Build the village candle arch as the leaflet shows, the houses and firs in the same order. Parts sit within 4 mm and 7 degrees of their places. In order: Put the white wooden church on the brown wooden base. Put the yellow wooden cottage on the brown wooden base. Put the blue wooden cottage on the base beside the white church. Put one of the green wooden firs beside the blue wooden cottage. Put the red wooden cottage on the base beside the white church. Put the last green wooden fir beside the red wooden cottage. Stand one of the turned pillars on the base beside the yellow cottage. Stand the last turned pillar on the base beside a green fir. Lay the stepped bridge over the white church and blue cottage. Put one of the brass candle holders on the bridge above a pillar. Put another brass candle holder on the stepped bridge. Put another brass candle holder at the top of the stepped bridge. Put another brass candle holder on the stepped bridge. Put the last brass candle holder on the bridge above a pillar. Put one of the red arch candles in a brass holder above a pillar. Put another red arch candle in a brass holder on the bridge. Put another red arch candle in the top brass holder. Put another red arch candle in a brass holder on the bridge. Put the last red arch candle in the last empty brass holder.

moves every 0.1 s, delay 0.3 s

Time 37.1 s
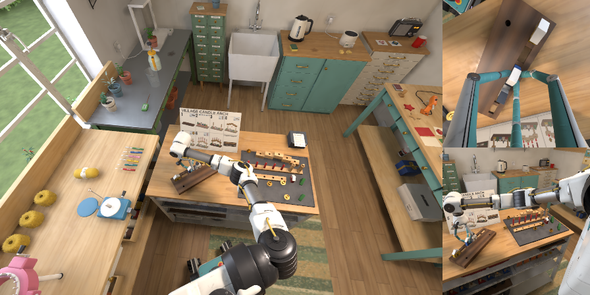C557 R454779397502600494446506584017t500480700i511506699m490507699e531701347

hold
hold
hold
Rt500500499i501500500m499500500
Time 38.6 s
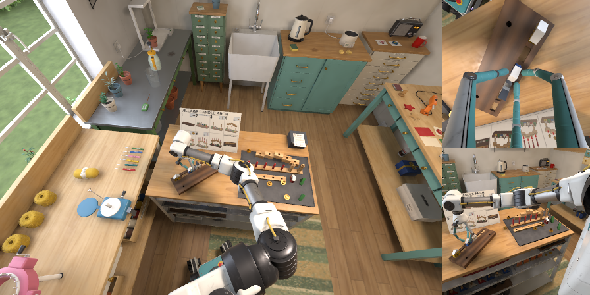C556 R455776397502600495446506584032t500473700i518510699m483511699e532700348

R570479482500496500500
R573485481500497500500
R573489480500497500500
R574491480500497500500
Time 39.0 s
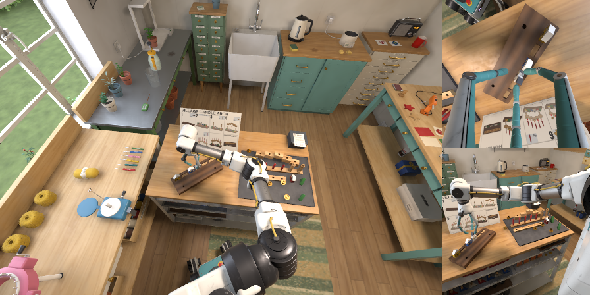C556 R464761394501600495444505583042t500472700i523514699m477513700e549698351

R574494480500496500500
R575495480499496500500
R575497480499496500500
R574497480500496500500
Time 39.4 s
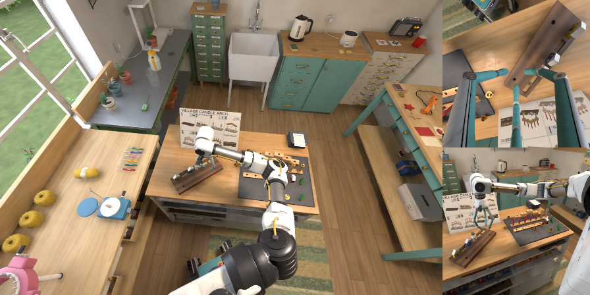C556 R489756388501600497441503581042t500473700i523514699m476514700e572697348

R574498480500496500500
R574499480500496500500
R574500480500496500500
R575500481500497500500
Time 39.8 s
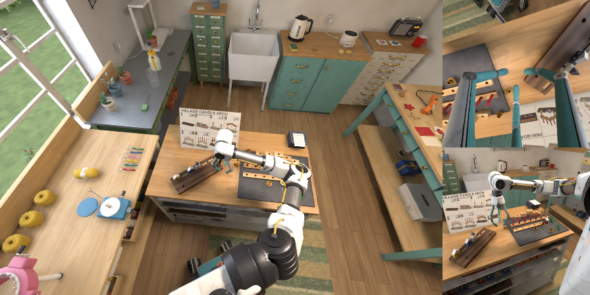C556 R512754382501600497437503578042t500473700i523514699m476514700e594694340

R575501481500497500500
R575501481500497500500
R574502480500496500500
R574502480500496500500
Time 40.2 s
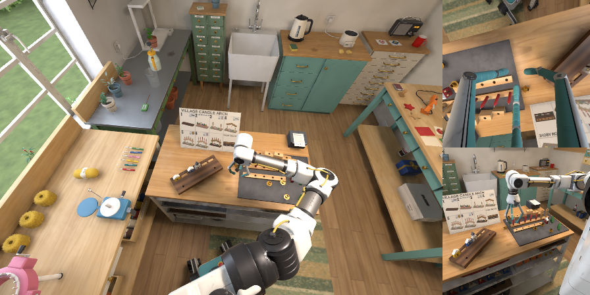C556 R534754376501600497434502575042t500473700i523514699m476514700e614684328

R574503480500496500500
R574503480501496500500
R575504481501496501500
R574505481501496501500e512450462
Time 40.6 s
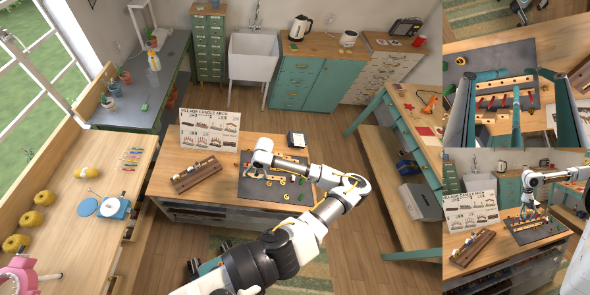C556 R554754371501600498432502573042t500473700i523514699m476514700e629667314

R575507480
R574508481500497500500
R575511480500497500500
R573512480501496500500
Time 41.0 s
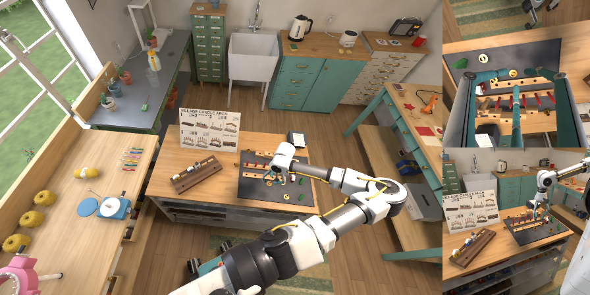C556 R580755365500600498428501569042t500473700i523514699m476514700e635646300

R573516481501496500500
R570520481501496500500
R563525483
R553528486500497500500
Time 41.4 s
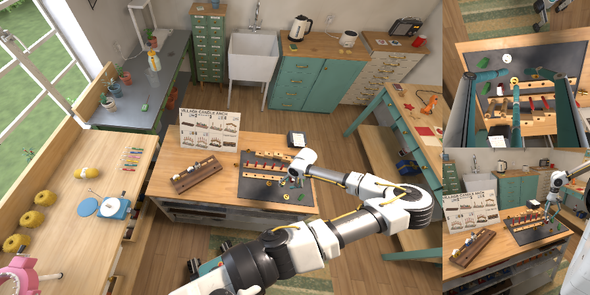C556 R603758359500600499426500567042t500473700i523514699m476514700e636634289

R538529490
R523526493500498499500
R511519496
hold
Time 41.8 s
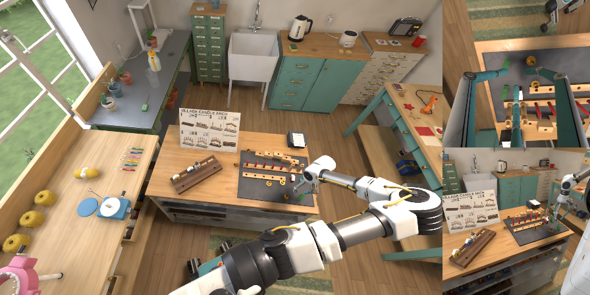C556 R623765354499600499423500564042t500473700i523514699m476514700e636630286

hold
R501502499501500500500
R501501499
hold
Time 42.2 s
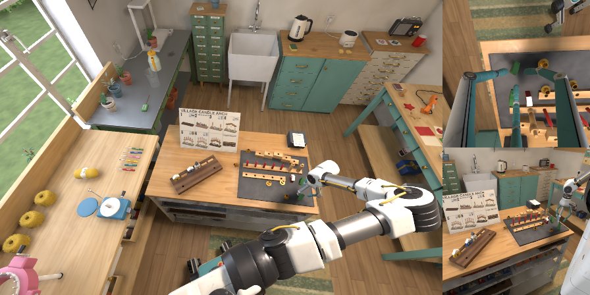C556 R628771353500600499422500563042t500473700i523514699m476514700e636633288

hold
R500509500
R500519501500499500500
R500532501
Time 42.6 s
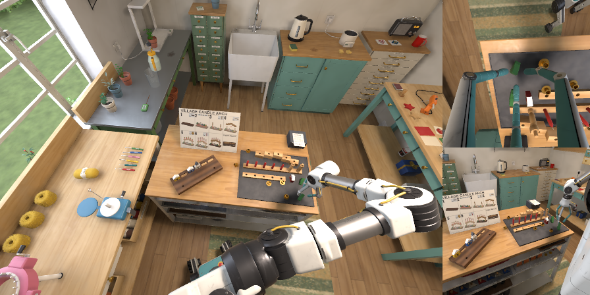C556 R629771353500600500422500563042t500473700i523514699m476514700e636632288

R500539500
R500538500
R500532498
R500521499
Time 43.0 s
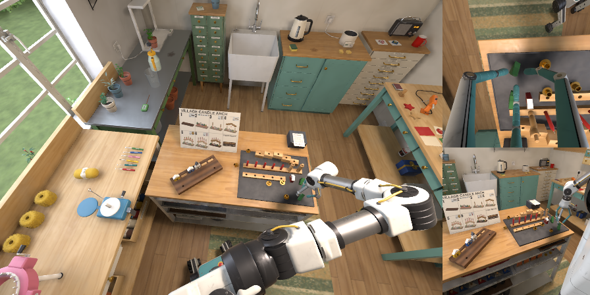C556 R629776353500600500422500562042t500473700i523514699m476514700e636635290

hold
hold
hold
hold
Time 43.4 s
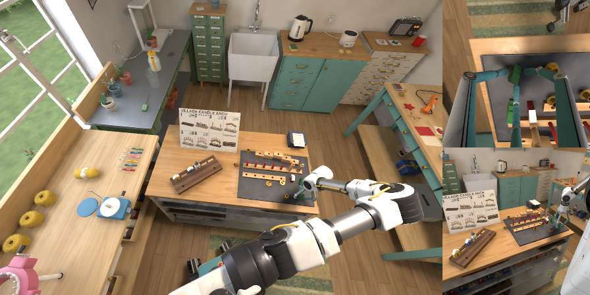C556 R628786353500600500422500562042t500473700i523514699m476514700e636642295

Rt500508500i490494500m511494500
hold
Ri490494500m510494500
Rt500501500
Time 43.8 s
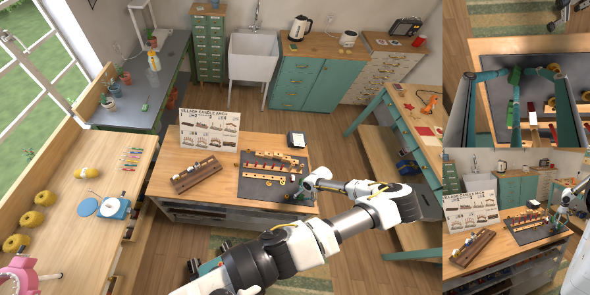C556 R628787353500600500422500562042t500473700i523514699m476514700e636642295

Rt500501499i495497500m504497500
Rt500503499i495496500m505496499
Rt500504498i495495499m505495498
Rt500505498
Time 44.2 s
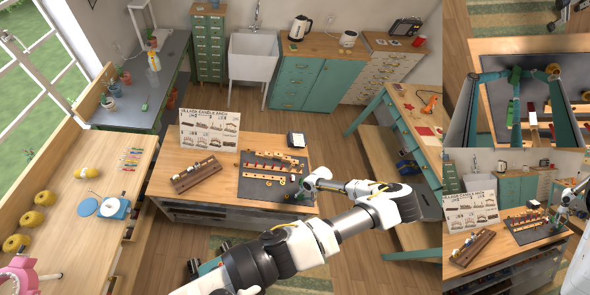C556 R628787353500600500422500562021t500479700i513508700m487508700e636642295

Rt500507498i498496498m502496498
Rt500508499i500497498m500497499
hold
hold
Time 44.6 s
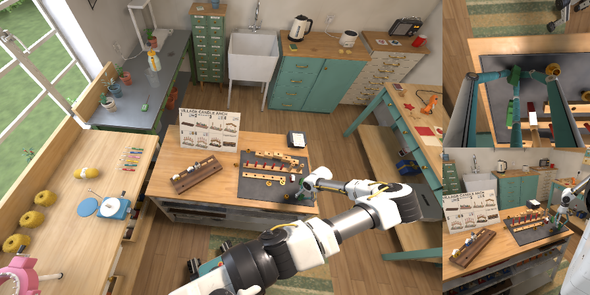C556 R628787353500600500422500562017t500479699i510506700m490506699e636642295

R500494499
R499486499500501500500
R491474501e501489490
R481467503500502500500e501487488
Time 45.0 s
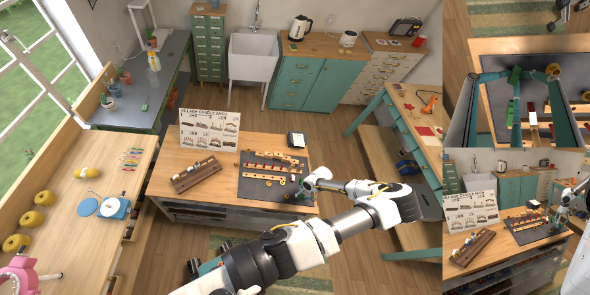C556 R628787353500600500422500562017t500480700i510507699m490507699e636642295

R465464507500502500500e501490490
R451465509500503500500e500495496
R440470511500503500500e500503502
R434475512500503500500
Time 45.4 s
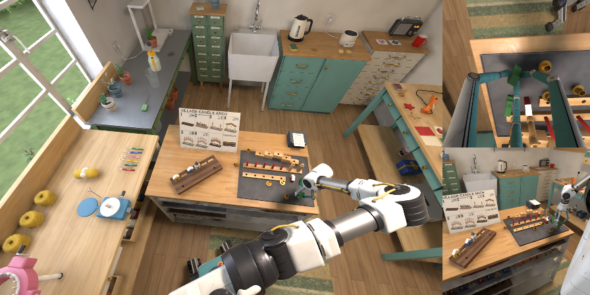C556 R625779354500600500423500563017t500480700i510507699m490507699e636639292

R431481513500503500500
R430484514500503501500
R429487514500503501500
R429489513500504501500
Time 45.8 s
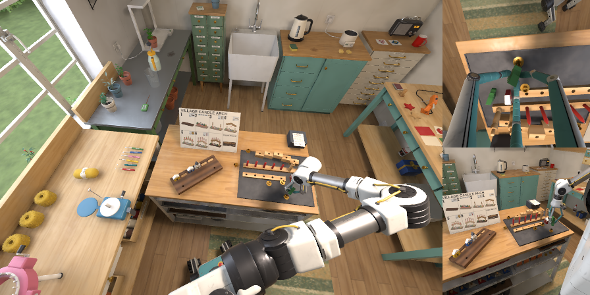C556 R607769357500600500425500566017t500480700i510507699m490507699e636637291

R429491513
R429492513500503500500
R429493514500503500500
R428494514501503500500
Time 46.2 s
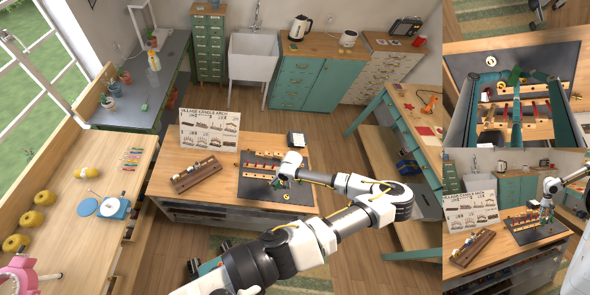C556 R587765361500600500427500568017t500480700i510507699m490507699e636645297

R428495514501504501500
R428496514e464559546
R428497514500503501500e457558547
R428498513500503500500e450554548
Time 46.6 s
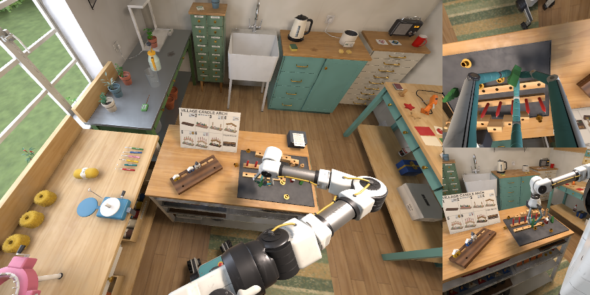C556 R561762366500600500429500571017t500480700i510507699m490507699e632660308

R428498513500503500500e444551547
R428498513501504500500e440545545
R428498513e436540543
R429499513501503500500e433534540
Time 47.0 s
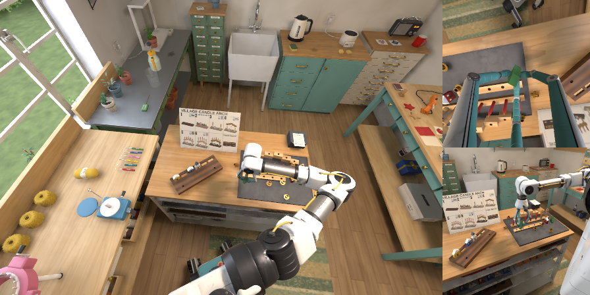C556 R538761371500600500432500573017t500480700i510507699m490507699e621678321

R429500514500503500500
R429500514500504500500
R429500514
R429501513501503501500
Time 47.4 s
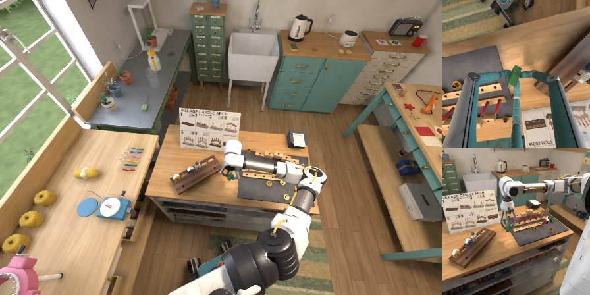C556 R518760374500600500434500575017t500480700i510507699m490507699e604690334

R428501514501503501500
R429502513501504501500
R429503513
R429504513501503500500
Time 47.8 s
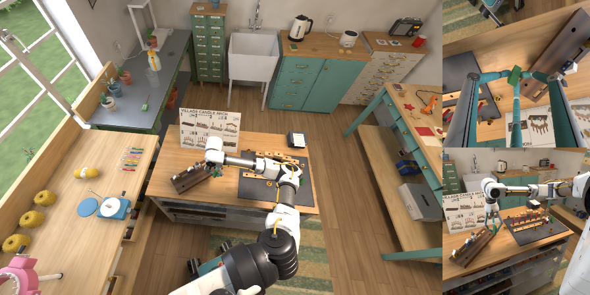C556 R493761379500600500437500578017t500480700i510507699m490507699e583698343

R429506513501503500500
R429509513501503500500e418494505
R431514513501503501500e419492501
R436521512501503501500
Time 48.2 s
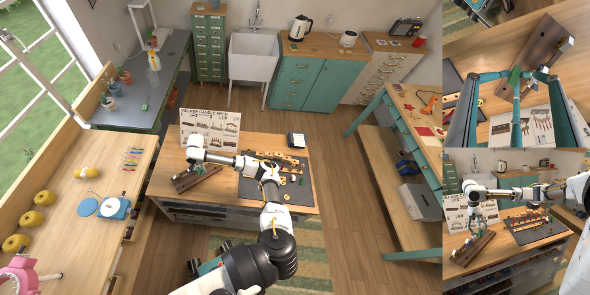C556 R470761384500600500440500580017t500480700i510507699m490507699e560701348

R453531509501503501500
R471539505
R488538502
R497532500
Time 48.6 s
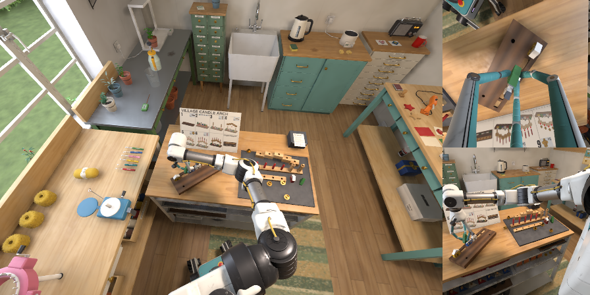C556 R449766388500600499443501582017t500480700i510507699m490507699e537699349

R501520499
hold
hold
hold
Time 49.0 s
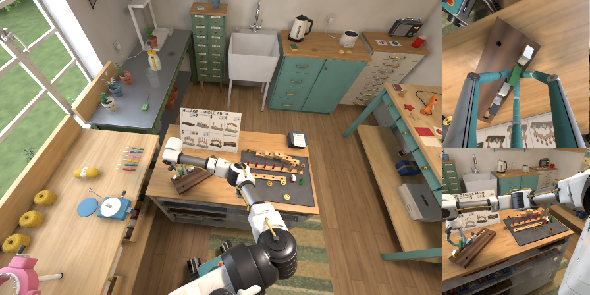C556 R444777390500600500444500583017t500480700i510507699m490507699e528702346

hold
hold
hold
R502499499
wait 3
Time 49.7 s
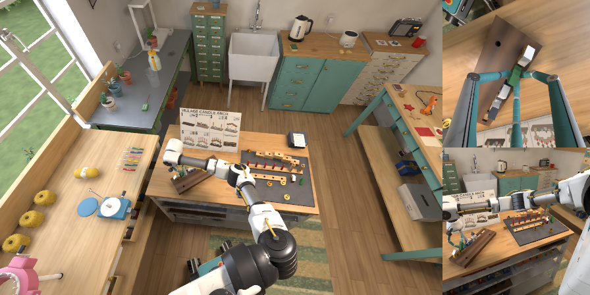C556 R444779389500600500444500583017t500480700i510507699m490507699e528703346

hold
R502501499499500499500
R502504500497500497500
R501506500496499496500
R501507500
R501507499
